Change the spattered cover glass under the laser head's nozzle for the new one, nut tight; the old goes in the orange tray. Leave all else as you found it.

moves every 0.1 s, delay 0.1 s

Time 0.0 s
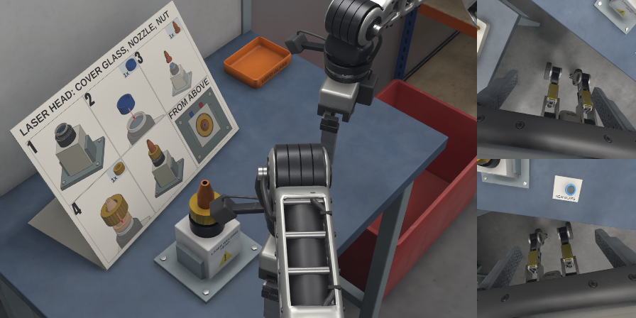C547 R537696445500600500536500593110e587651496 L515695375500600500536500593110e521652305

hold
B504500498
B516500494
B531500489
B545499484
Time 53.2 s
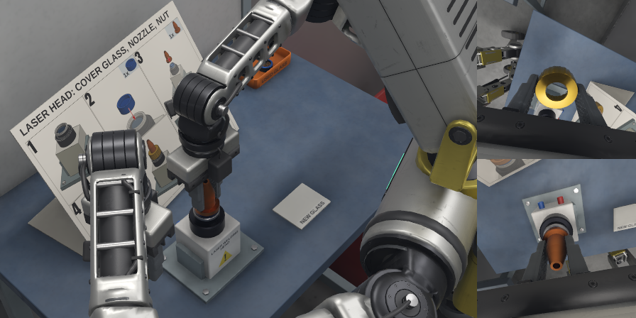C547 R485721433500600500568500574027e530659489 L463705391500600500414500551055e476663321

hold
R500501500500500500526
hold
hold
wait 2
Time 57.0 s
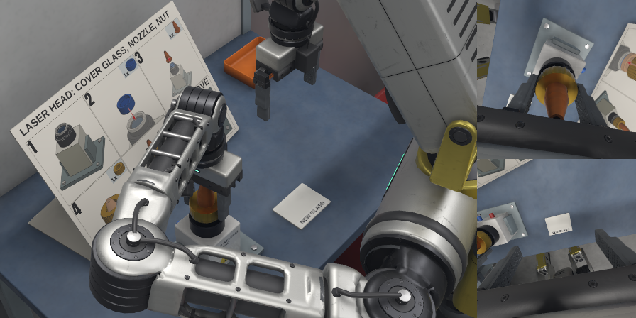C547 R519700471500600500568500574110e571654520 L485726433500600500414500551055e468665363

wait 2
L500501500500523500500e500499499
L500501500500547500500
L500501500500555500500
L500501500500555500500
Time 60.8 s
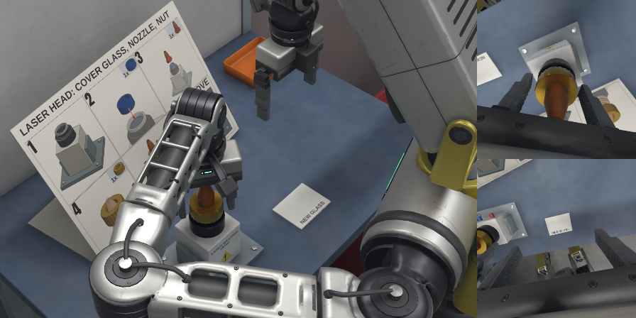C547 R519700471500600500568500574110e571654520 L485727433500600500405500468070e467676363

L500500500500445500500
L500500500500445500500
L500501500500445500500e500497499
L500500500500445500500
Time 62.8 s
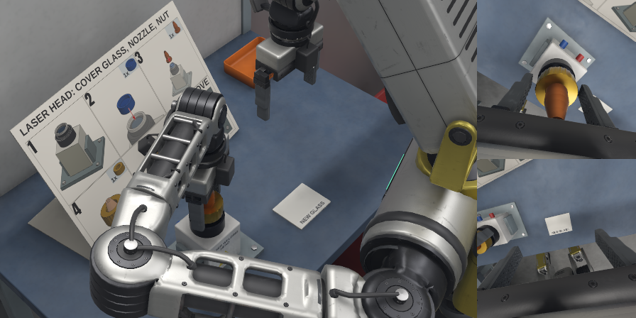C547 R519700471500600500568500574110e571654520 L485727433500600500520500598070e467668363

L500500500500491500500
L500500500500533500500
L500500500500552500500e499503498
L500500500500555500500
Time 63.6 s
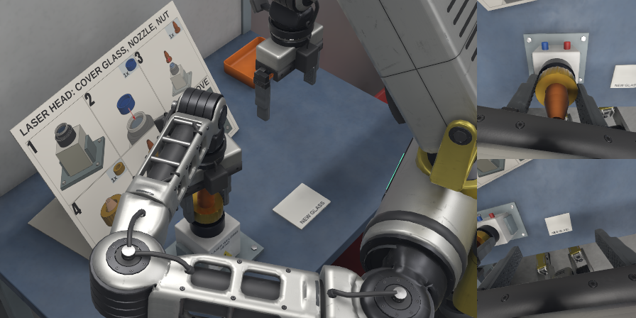C547 R519700471500600500568500574110e571654520 L485727433500600500593500537056e467670363

L500500500500555500500
L500500500500555500500
L500500500500555500500e500502501
L500500500500555500500
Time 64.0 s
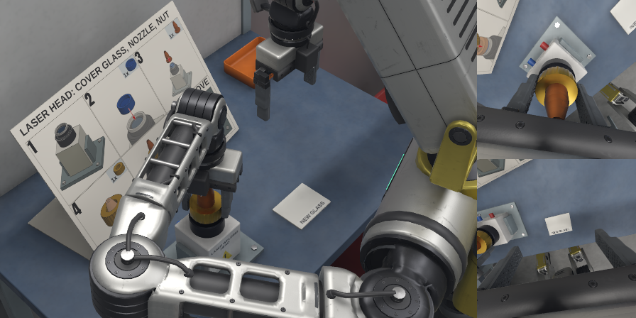C547 R519700471500600500568500574110e571654520 L485727433500600500590500456056e467672363

L500500500500555500500
L500500500500555500500
L500500500500556500500e500502501
L500500500500556500500
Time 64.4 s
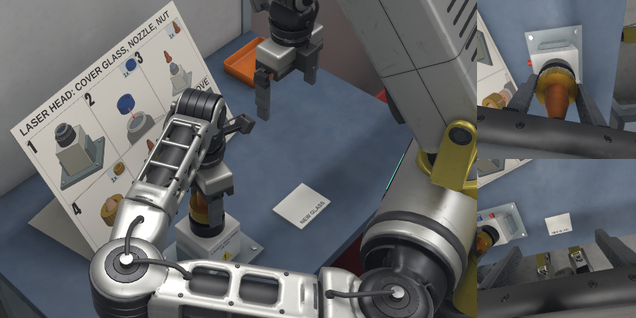C547 R519700471500600500568500574110e571654520 L485727433500600500527500404056e467674363

L500500500500555500500
L500500500500555500500e500500500
L500500500500555500500
L500500500500555500500
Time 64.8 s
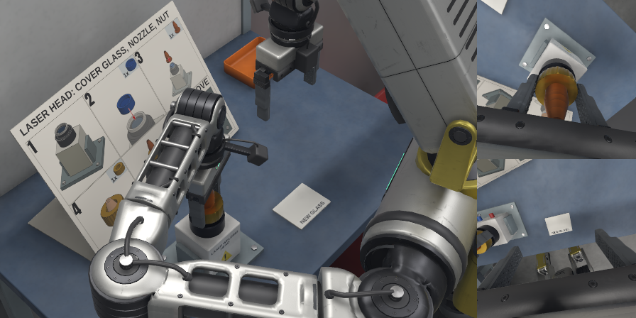C547 R519700471500600500568500574110e571654520 L485727433500600500447500415056e467675363

L500500500500555500500
L500500500500555500500e500500500
L500500500500555500500
L500500500500551500500
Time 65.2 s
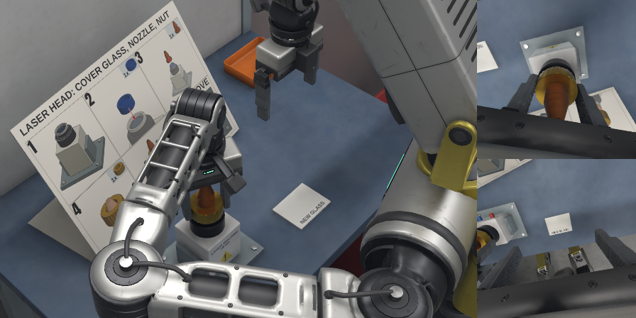C547 R519700471500600500568500574110e571654520 L485727433500600500401500483056e467676363

L500500500500532500500
hold
L500499500500502500500
hold
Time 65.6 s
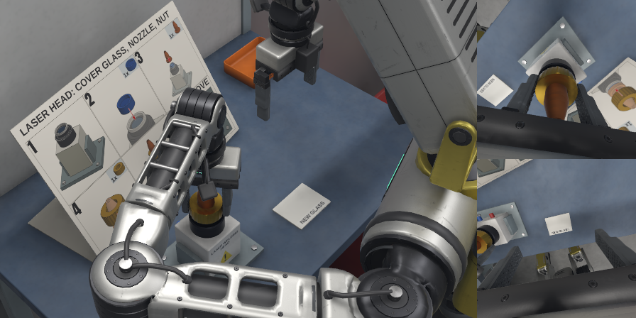C547 R519700471500600500568500574110e571654520 L485727433500600500401500511056e467676364

hold
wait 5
L500498500500477500514
L500498500500453500500e500496499
L500499499500445500500
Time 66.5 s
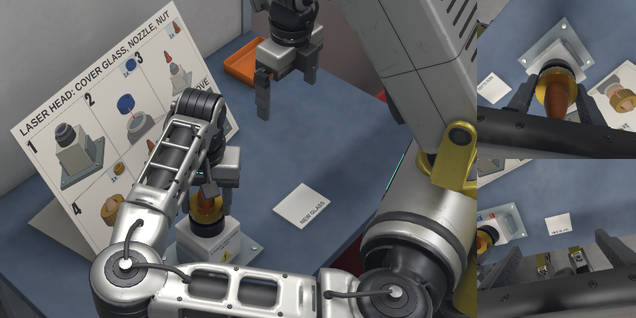C547 R519700471500600500568500574110e571654520 L485727433500600500401500488070e467676363

L500501499500445500500
L500501500500445500500e500497499
L500500500500445500500
L500500500500445500500
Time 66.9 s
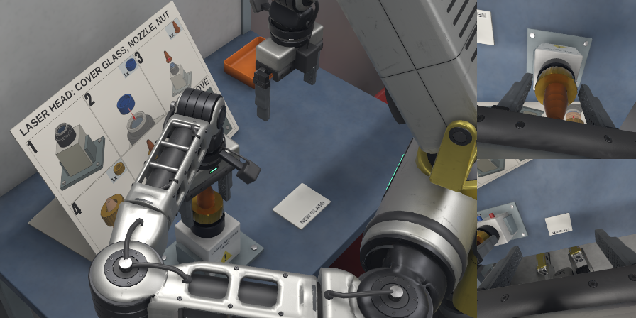C547 R519700471500600500568500574110e571654520 L485727433500600500434500424070e467675363

L501500500500445500500e501496502
L500500500500445500500
L500500500500445500500
L500500500500445500500
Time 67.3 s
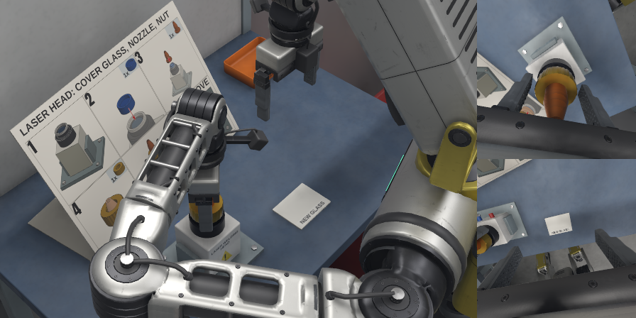C547 R519700471500600500568500574110e571654520 L485727433500600500512500401070e467674363

L500500500500445500500e500496500
L500500500500445499500
L500500500500445499500
L500501500500445500500e501494501
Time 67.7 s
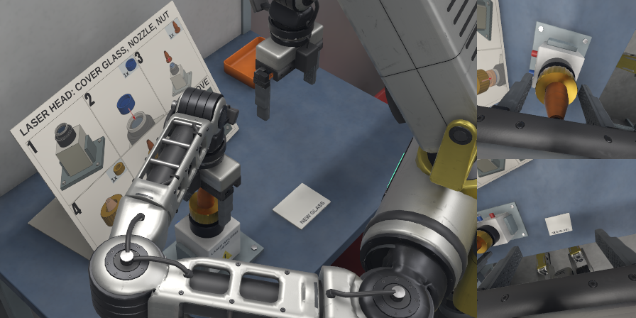C547 R519700471500600500568500574110e571654520 L485727433500600501587500451070e467673363

L500500500500445500500
L501499500500445500500
L500500500500445500500
L500500500500445500500e501495502
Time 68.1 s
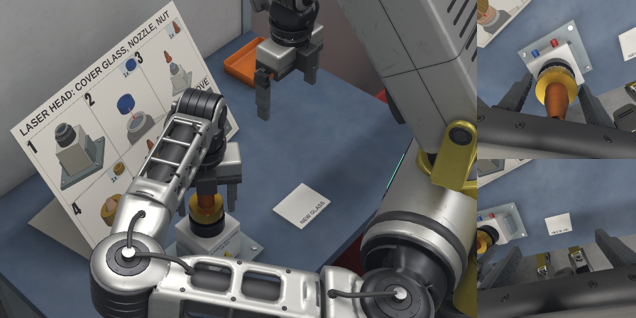C547 R519700471500600500568500574110e571654520 L485727433500600500597500522070e467671363

L500500500500445499500
L500500500500445499500
L499500500500445500500e501494500
L500500500500445500500
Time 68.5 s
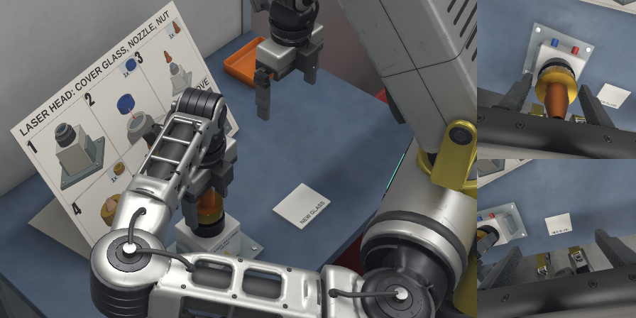C547 R519700471500600500568500574110e571654520 L485727433500600500539500592070e467668363

L500500500500453500473
L500500500500491500500
L500499500500533500500
L500499500500552500500e500501501
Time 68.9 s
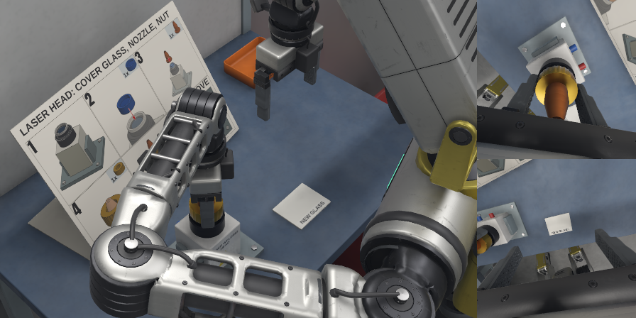C547 R519700471500600500568500574110e571654520 L485727433500600500505500600056e467669363

L500499500500555500500
L500500500500555500500
L500499500500555500500
L500500500500555500500e500502501
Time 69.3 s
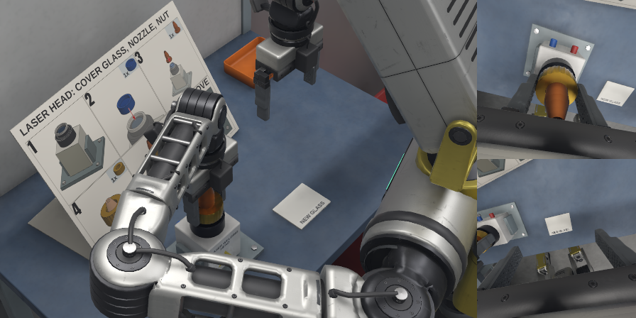C547 R519700471500600500568500574110e571654520 L485727433500600500577500564056e467671363

L500500500500555500500
L500500500500555500500
L500500500500555500500
L500500500500555500500e500502501
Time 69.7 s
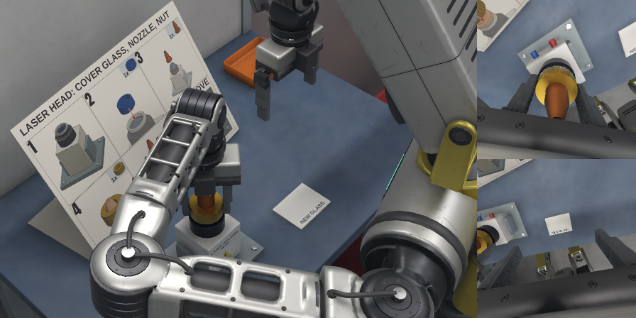C547 R519700471500600500568500574110e571654520 L485727433500600500599500486056e467672363

L500500500500555500500
L501500500500556500500
L501500500500556500500e500502501
L501500500500555500500
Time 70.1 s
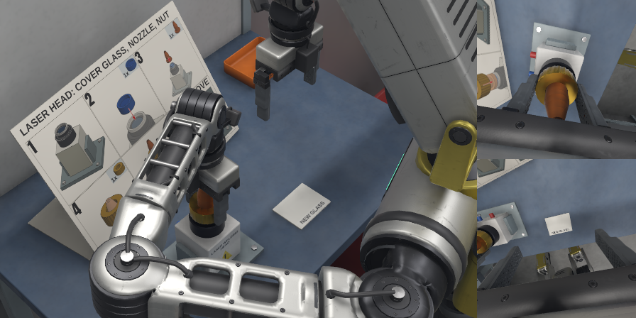C547 R519700471500600500568500574110e571654520 L485727433500600500555500417056e467673363

L501500500500555500500
L501500500500555500500
L501500500500555500500e500500500
L501500500500555500500
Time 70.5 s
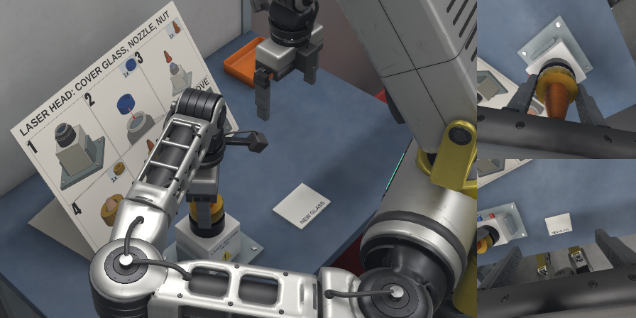C547 R519700471500600500568500574110e571654520 L485727433500600500476500403056e467674363

L501500499500555500500
L501500499500555500500
L501499499500556500500e500501500
L501499499500556500500
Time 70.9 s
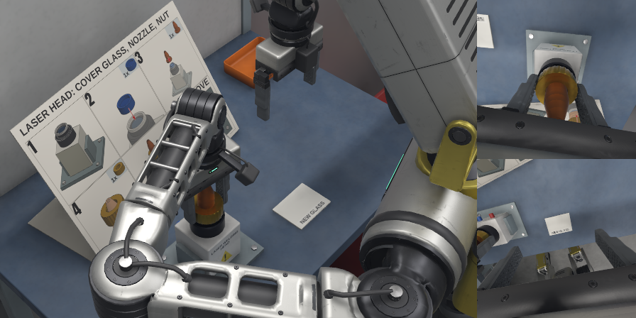C547 R519700471500600500568500574110e571654520 L485727433500600500412500453056e467676363

L501499499500551500500
L500499499500532500500
hold
hold
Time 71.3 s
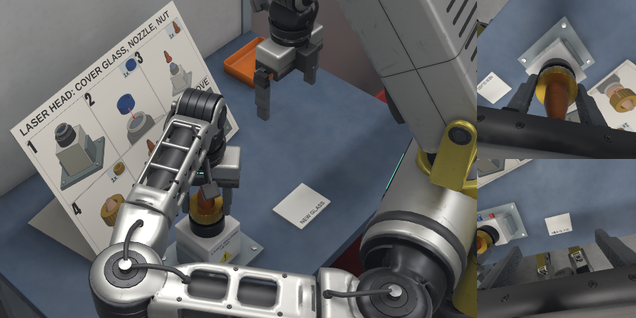C547 R519700471500600500568500574110e571654520 L485727433500600500401500511056e467677363

hold
L500499499500477500514e500497499
L500499499500453500500
L500500499500445500500e500494498
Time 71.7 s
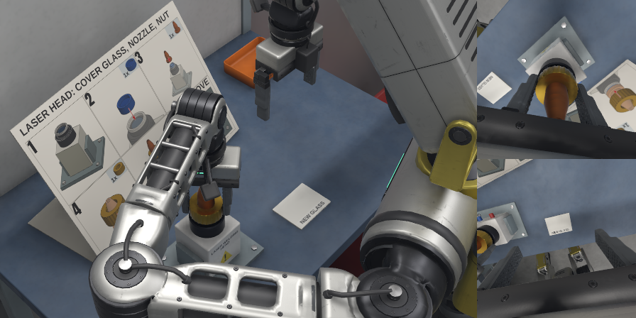C547 R519700471500600500568500574110e571654520 L485727433500600500400500498067e467676363

L500500500500445500500
L500500500500445500500
L500500500500445500500
L500500500500445500500
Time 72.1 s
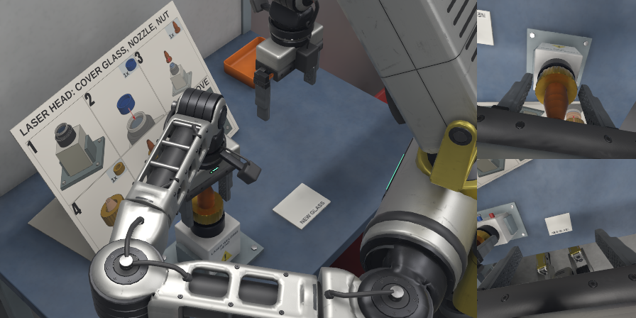C547 R519700471500600500568500574110e571654520 L485727433500600500442500418070e467675363

L500500500500445500500e500496499
L500500500500445500500
L500500500500445500500
L500500500500445500500e500497499
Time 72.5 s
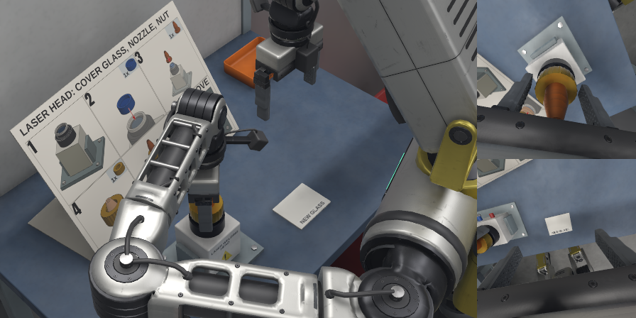C547 R519700471500600500568500574110e571654520 L485727433500600500522500402070e467674363

L500500500500445500500
L500500500500445500500
L500500500500445500500e501494501
L500500500500445500500
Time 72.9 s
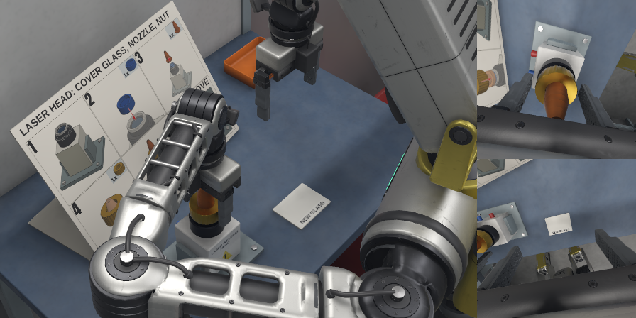C547 R519700471500600500568500574110e571654520 L485727433500600500587500451070e467672363

L500500500500445499500
L500500500500445499500
L500500500500445500500e500496499
L500500500500445500500
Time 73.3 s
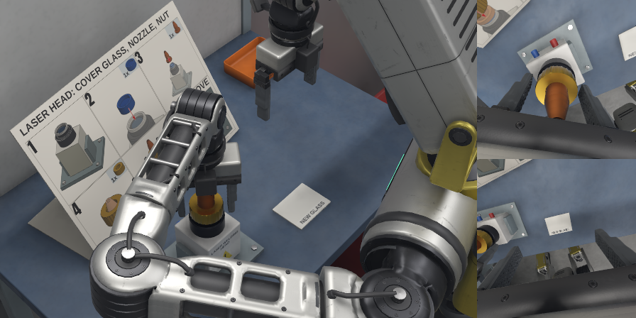C547 R519700471500600500568500574110e571654520 L485727433500600500598500522070e467672363

L500500500500445500500
L500500500500445500500e501494500
L500500500500445500500
L500500500500445500500
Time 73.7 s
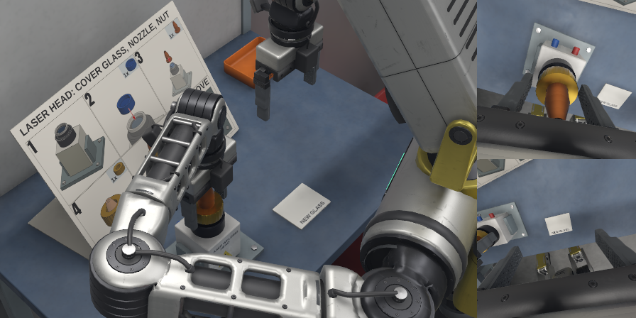C547 R519700471500600500568500574110e571654520 L485727433500600500549500587070e467669363

L500500500500452500473
L500500500500491500500
L500500500500533500500e500500500
L500500500500552500500
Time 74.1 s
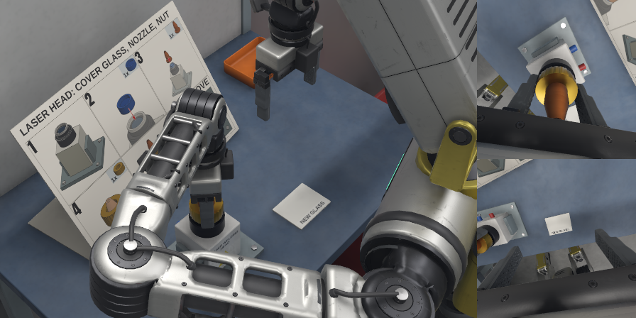C547 R519700471500600500568500574110e571654520 L485727433500600500497500600055e467669363

L500500500500555500500
L500500500500555500500
L500500500500555500500e500502501
L500500500500555500500
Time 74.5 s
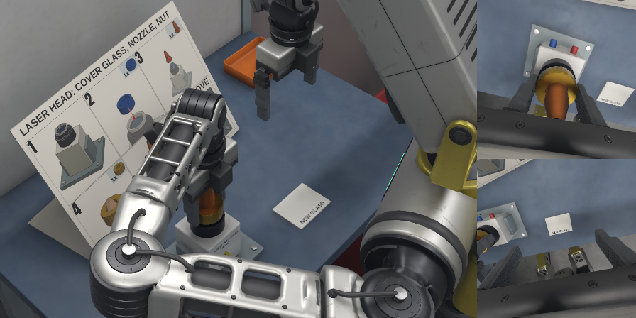C547 R519700471500600500568500574110e571654520 L485727433500600500570500571055e467671363

L500500500500555500500
L500500500500555500500
L500500500500555500500e500501500
L500500500500555500500
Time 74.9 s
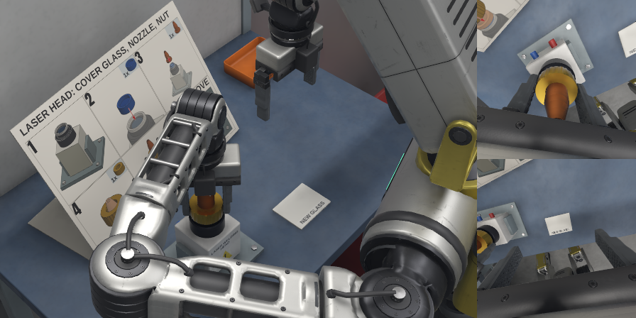C547 R519700471500600500568500574110e571654520 L485727433500600500600500496055e467672363

L500500500500555500500
L500500500500555500500
L500500500500555500500e500500500
L500500500500556500500
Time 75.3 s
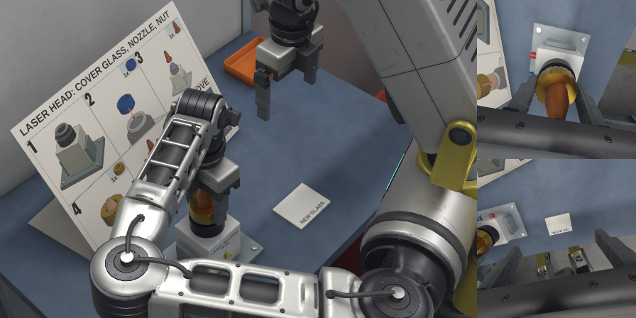C547 R519700471500600500568500574110e571654520 L485727433500600500556500417055e467673363

L500500500500556500500
L500500500500555500500
L500499500500555500500
L500499500500555500500e500500500
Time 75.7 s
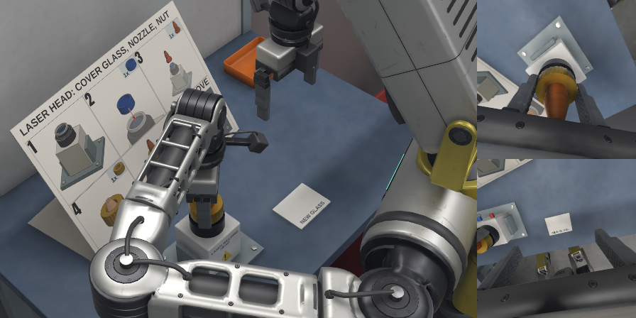C547 R519700471500600500568500574110e571654520 L485727433500600500486500401055e467675363

L500499500500554500500
L500500500500552500500
L501500499500547499500
L501500499500538500500
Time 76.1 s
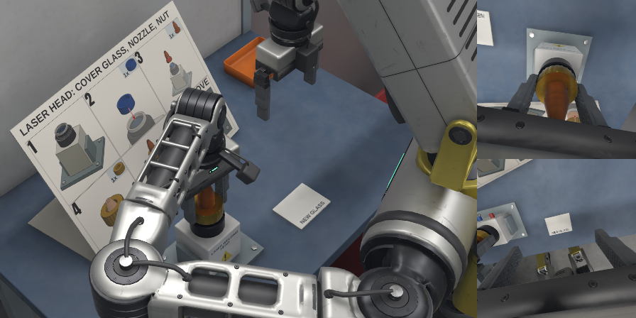C547 R519700471500600500568500574110e571654520 L485727433500600500420500440055e467676364

L500500500500529500500e500497499
L500500500500518500500
L500500500500508500500
hold
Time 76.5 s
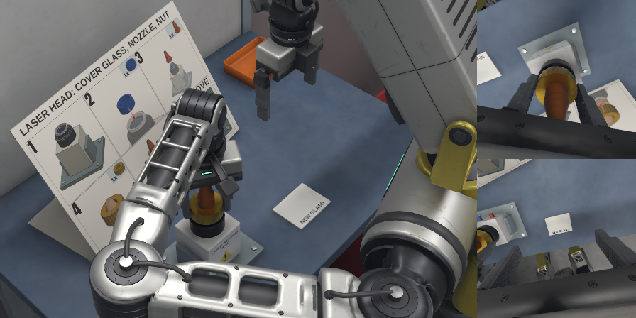C547 R519700471500600500568500574110e571654520 L485727433500600500402500479056e467675363

L500500499500501500500
L500500499500502500500
L500500499500510500500
L500500500500519500500
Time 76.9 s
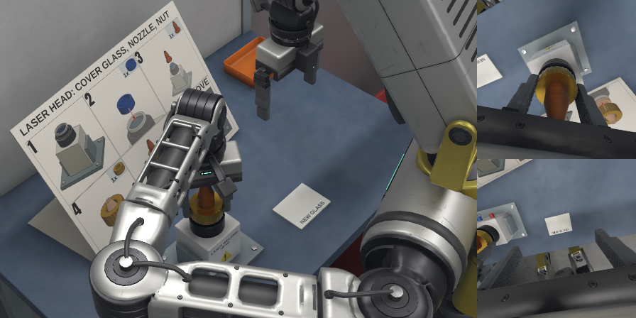C547 R519700471500600500568500574110e571654520 L485727433500600500401500485055e467676363

L500500500500522500500
L500500500500519500500
L500499500500512500500
hold
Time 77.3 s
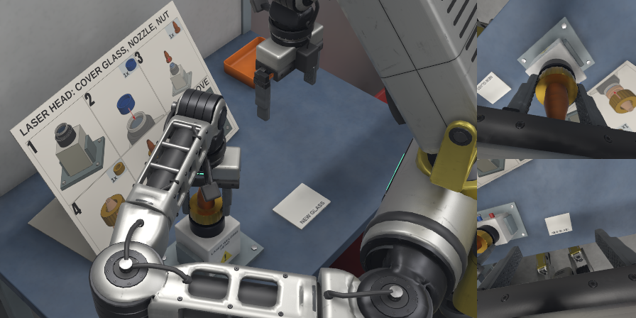C547 R519700471500600500568500574110e571654520 L485727433500600500400500508055e467676363

hold
L500499500500502500525
hold
hold
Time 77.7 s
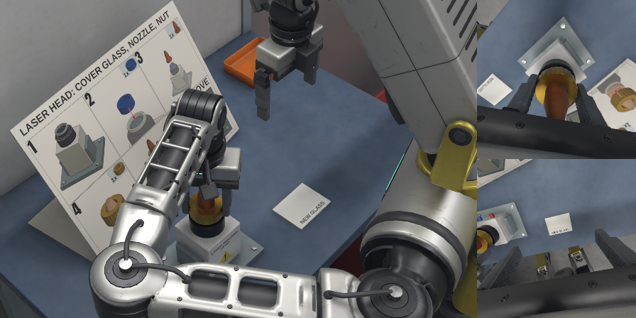C547 R519700471500600500568500574110e571654520 L485727433500600500401500510080e467676363

hold
L500499500
L500490500
L500479500
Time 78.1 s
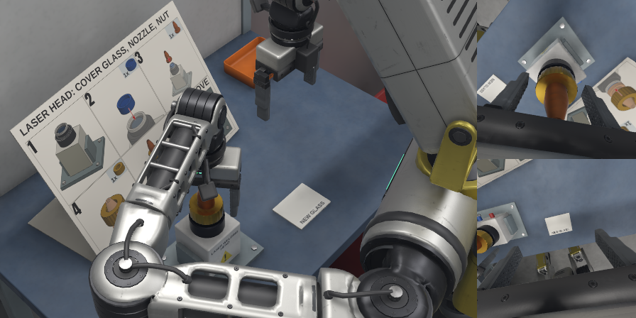C547 R519700471500600500568500574110e571654520 L485726433500600500401500511080e467676363

L500467500
L500458499500500500530
L499456497500497500500e503477499
L496460492500493500500e503478494
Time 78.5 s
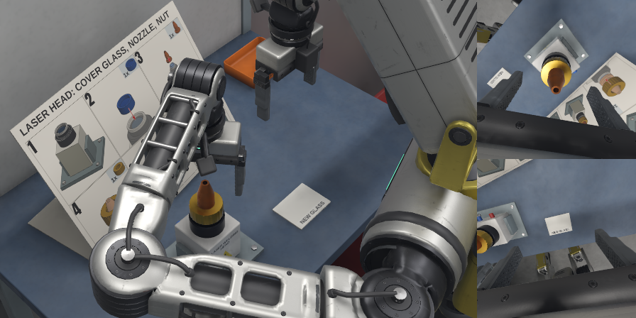C547 R519700471500600500568500574110e571654520 L485708432500600500400500509110e468667363

L489471480499490500500e501485481
L483482468499490500500e500492469
L480490460500490500500
L478494458500490500500
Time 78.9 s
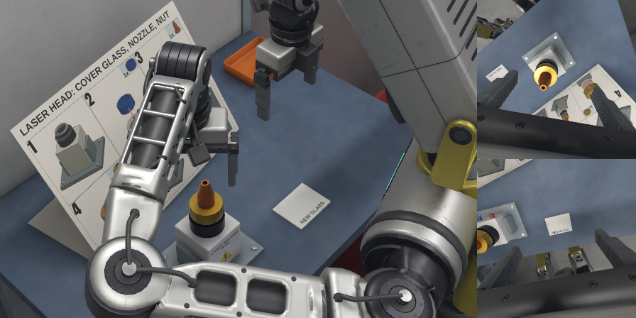C547 R519700471500600500568500574110e571654520 L478699420500600500400500494110e468663351

L478496458500490499500
L479497460500491499500
L483497467499491500500
L488498476499491500500
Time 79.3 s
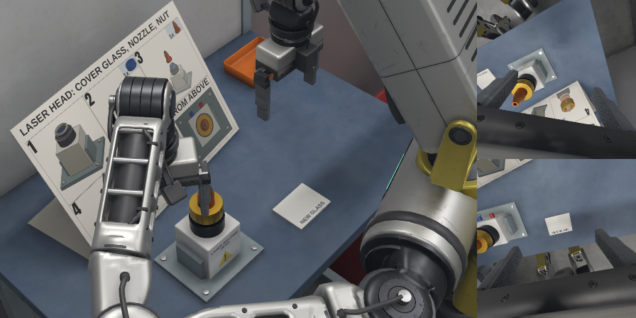C547 R519700471500600500568500574110e571654520 L470697403500600500402501480110e470666334

L494499488500494500500
Le502497496
hold
hold
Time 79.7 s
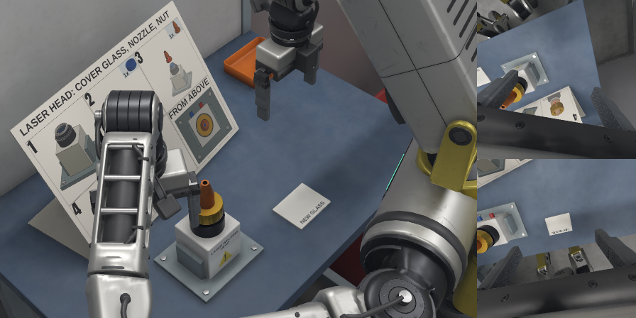C547 R519700471500600500568500574110e571654520 L468697400500600500403501475110e471666331

L499500500
hold
L500500500
hold
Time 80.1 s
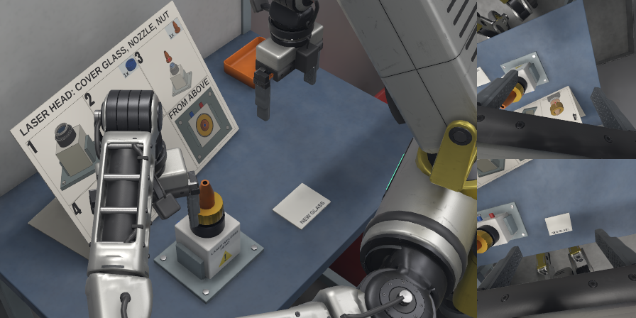C547 R519700471500600500568500574110e571654520 L468697400500600500403501475110e471666331

hold
hold
hold
hold
